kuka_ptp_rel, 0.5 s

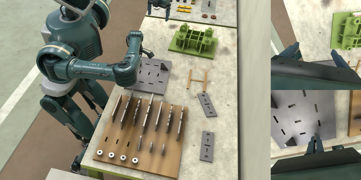R joints 98 8 -96 109 -84 83 101, 322 44 916, 0 0 -100, 0 -100 0, 5. L joints 0 115 2 108 -66 85 -94, 359 440 1020, -1 1 -100, 93 -36 -1, 110. Torso joints 343. Base. Camera 589 -1012 1875, -17 68 -71, 97 25 0

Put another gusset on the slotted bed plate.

R: PTP_REL {A1 -0.26, A2 -0.11, A3 -0.28, A4 0.13, A5 -0.70, A6 -0.48, A7 0.31}
R: GRIP(0.0)
